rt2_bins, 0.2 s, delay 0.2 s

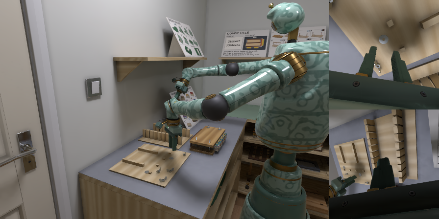R 660 -28 230, 23 50 -84, 14 -87 -48, 0. L 489 305 71, 1 -1 -100, 81 -59 1, 30. Base. Camera 42 1115 507, 50 -83 -25, -85 -52 0

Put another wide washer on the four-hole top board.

0 128 128 128 128 128 128 255 128 128 125 128 128 128 186 128 128 128
